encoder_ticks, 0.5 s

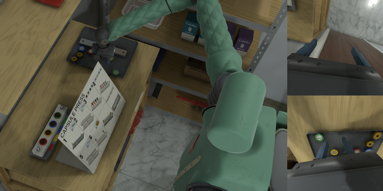R joints 94 73 -123 102 -95 61 -69, 670 -565 80, 0 0 -100, 99 16 0, 44. L joints 68 38 -68 86 -108 96 -137, 887 231 209, 0 0 -100, 0 100 0, 110. Torso joints 769. Base. Camera 287 568 1635, 7 -54 -84, -96 -27 10
3122,2876,652,3206,965,2748,1260,44,2820,2480,1274,3022,816,3138,492,110,769,0,0,2048

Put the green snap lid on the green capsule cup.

3104,2950,653,3278,912,2749,1327,44,2820,2479,1273,3018,816,3138,489,110,769,0,0,2048
